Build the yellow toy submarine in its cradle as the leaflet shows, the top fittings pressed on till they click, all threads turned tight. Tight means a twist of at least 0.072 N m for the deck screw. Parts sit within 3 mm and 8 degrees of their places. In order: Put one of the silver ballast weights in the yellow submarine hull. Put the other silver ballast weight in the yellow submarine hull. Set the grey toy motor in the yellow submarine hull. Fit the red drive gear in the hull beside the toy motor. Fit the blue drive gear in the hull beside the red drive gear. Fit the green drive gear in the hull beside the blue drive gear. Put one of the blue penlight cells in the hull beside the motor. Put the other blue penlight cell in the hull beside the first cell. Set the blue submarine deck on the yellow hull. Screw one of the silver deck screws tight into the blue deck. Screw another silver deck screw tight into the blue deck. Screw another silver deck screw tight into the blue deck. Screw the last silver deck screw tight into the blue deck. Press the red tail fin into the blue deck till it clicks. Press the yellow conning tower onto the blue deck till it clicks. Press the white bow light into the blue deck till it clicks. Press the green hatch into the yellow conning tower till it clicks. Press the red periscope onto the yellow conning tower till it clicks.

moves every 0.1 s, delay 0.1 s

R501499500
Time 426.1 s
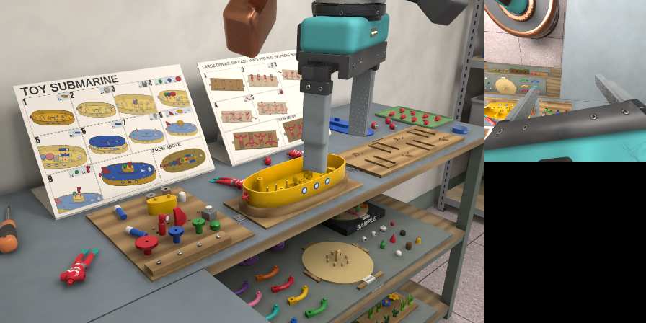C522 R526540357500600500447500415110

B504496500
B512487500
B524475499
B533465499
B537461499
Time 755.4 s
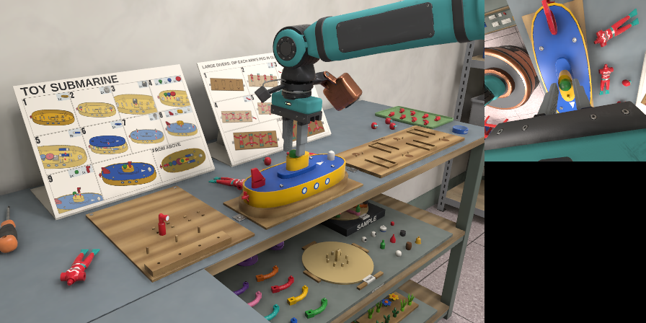C522 R529589483500600500435500576029

R495479496500497500500
R486477491500492500500
R472481482500482500500
R459489473500470500500
R450497468500461500500
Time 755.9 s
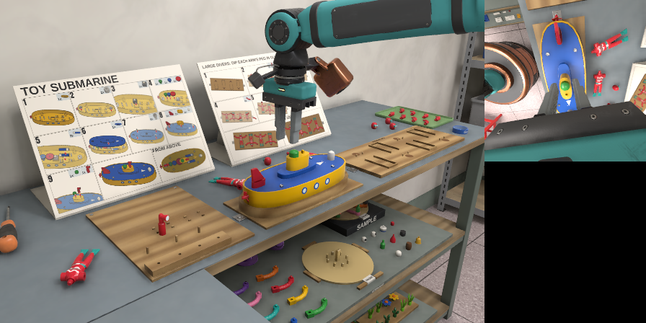C522 R523580479500600500426500567029

R448503467500456500500
R450506468500455501500
R452509469500455501500
R454510470500455501500
R454511470500454501500
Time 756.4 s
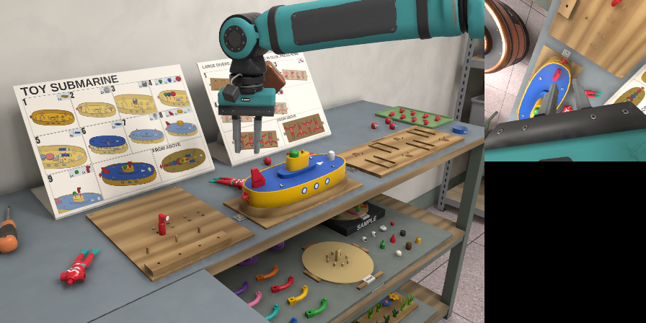C522 R501583465500600500400500505029

R455511471500454501500
R454512470500454501500
R453512470500455500500
R451514469499455500500
R451515469499457500500
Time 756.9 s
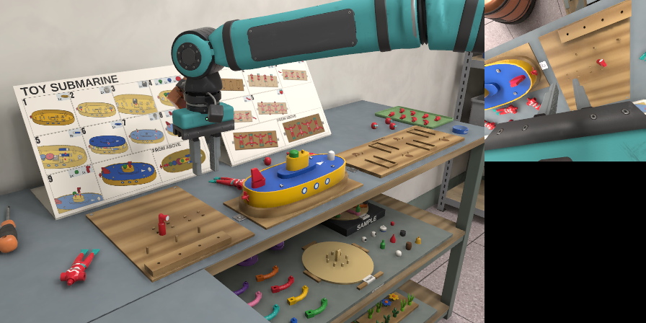C522 R480588451501600501421501439029

R453517470499461501500
R461515475500471501500
R472512482500484501500
R483509489
R492506495
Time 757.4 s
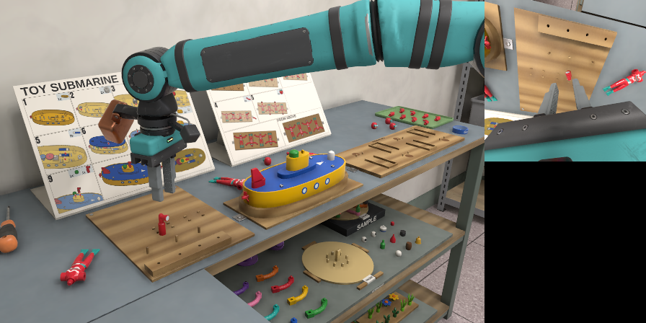C522 R462595440501600501457501410029

R497504498
R500501500
hold
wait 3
R502498501
hold
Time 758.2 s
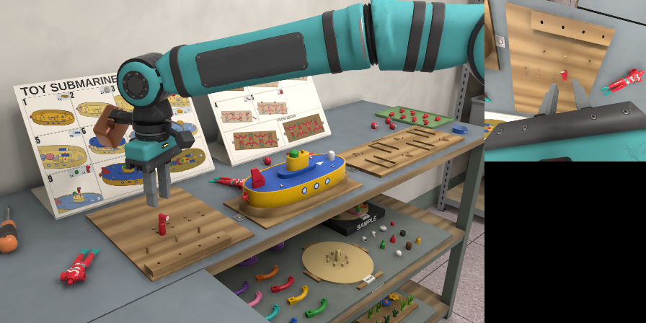C522 R460597439500600500457500410029

hold
hold
R502507501500500500496
R502516500
R502523500
R501525500
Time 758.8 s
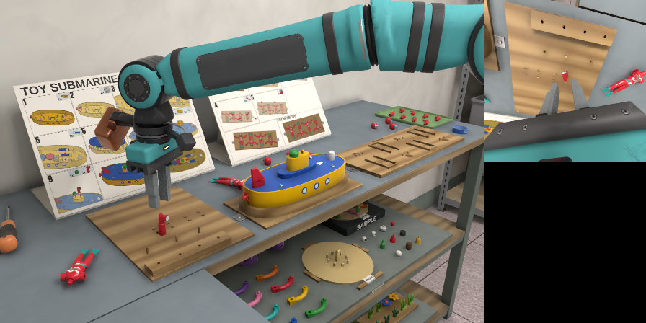C522 R461599439500600500457500410025

R501525500
R501524501
R501520500
R501514500
R502509500
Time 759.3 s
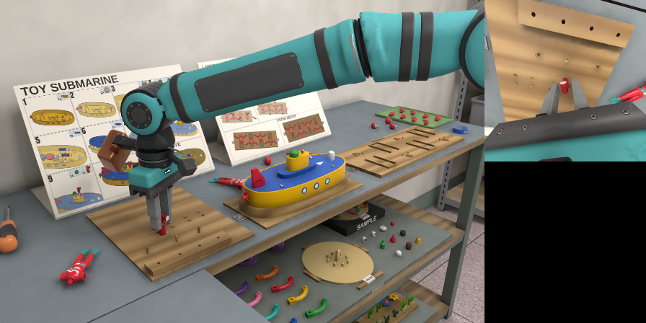C522 R461611439500600500457500410025

R501505500
hold
hold
hold
R501498501500500500476
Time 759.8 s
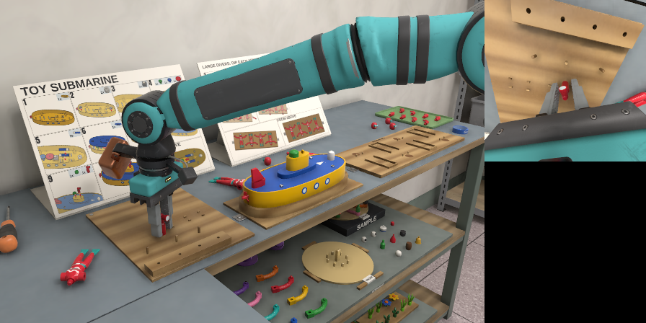C522 R461614439500600500457500410025

hold
hold
hold
R501498500
R501494500
R502488501500499501500
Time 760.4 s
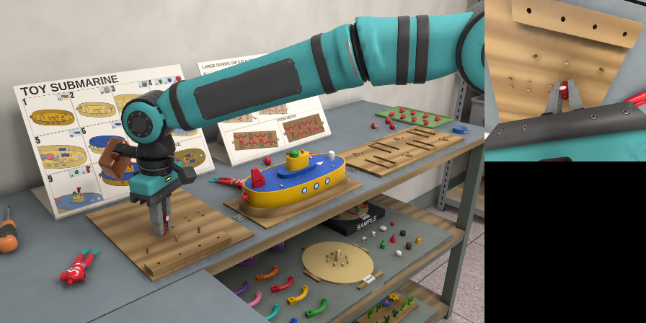C522 R461614439501600500457501410013

R507480504500498501500
R514475508499496501500
R526470516499491500500
R537468523498486500500
R546467529498481500500
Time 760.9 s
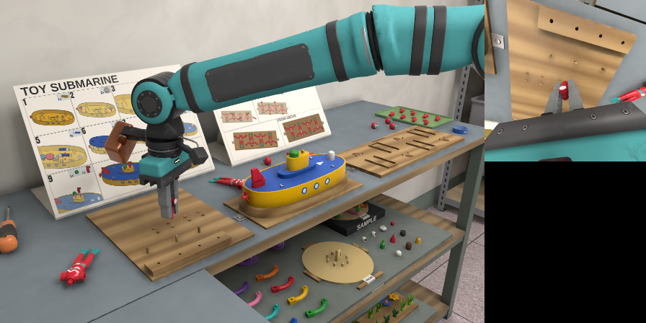C522 R466605443500600499464499407013

R549469531497479501500
R550471532498477501500
R551473532497476501500
R552474532498474501500
R552475533498474501500
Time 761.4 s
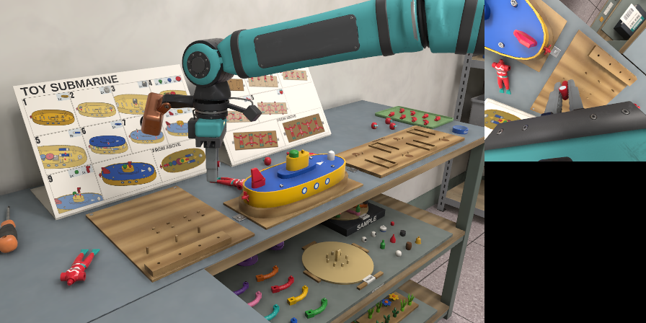C522 R488591457499600495498495400013

R552477533498474501500
R552478533497474502500
R553480533497475502500
R554482533498476502500
R554486534498477502500
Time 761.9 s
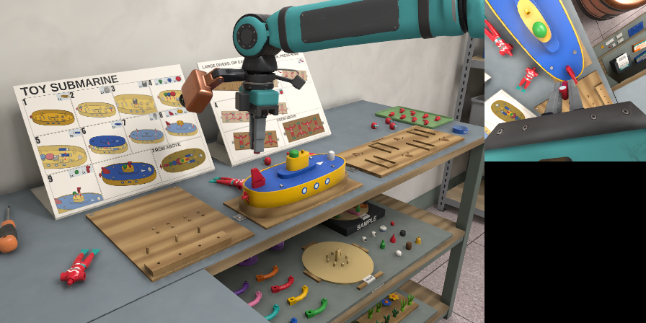C522 R511582472498600490537492408013

R553491533498478502500
R550499531498481502500
R543507527499485501500
R531512519500491500500
R518514511
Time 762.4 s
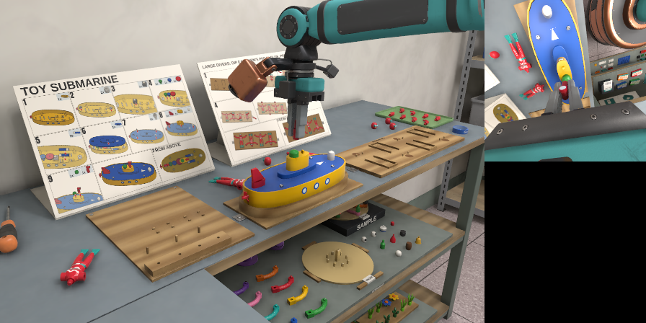C522 R532581487498599487563491423013

R508511504
R503508501
hold
hold
hold
